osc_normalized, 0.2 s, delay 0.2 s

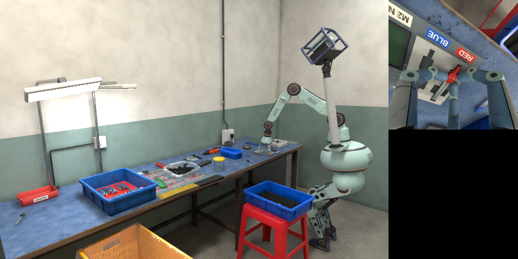R 442 180 12, 7 4 -100, -1 100 4, 16, tips 0 -19 132, 14 8 132, -10 7 132. Base. Camera -689 2052 622, 72 -67 -18, -68 -73 -3

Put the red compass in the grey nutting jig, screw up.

[0.000, 0.006, 0.031, 0.000, 0.000, 0.000, 0.43, 0.000, -0.028, 0.001, 0.029, 0.019, 0.002, -0.025, 0.013, 0.000, 0.000, 0.000, 0.000]
